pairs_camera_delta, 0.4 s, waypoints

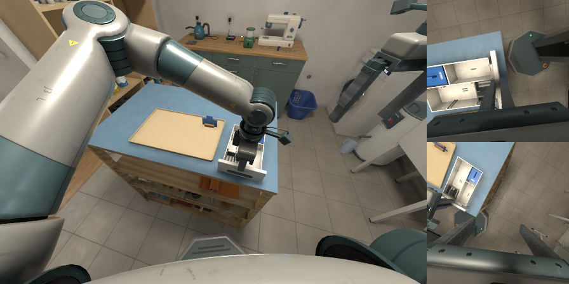R 375 -69 361, 0 65 76, 100 -7 6, 128. L 104 88 523, 0 64 76, -30 73 -61, 13. Camera 528, 0 -65 -76

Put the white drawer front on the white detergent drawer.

R: position x=+0 y=+0 z=+0 rotation rx=+0.1 ry=+0.0 rz=+0.0 | L: position x=+0 y=+1 z=+2 rotation rx=+0.0 ry=-0.1 rz=+0.0 grip=+16
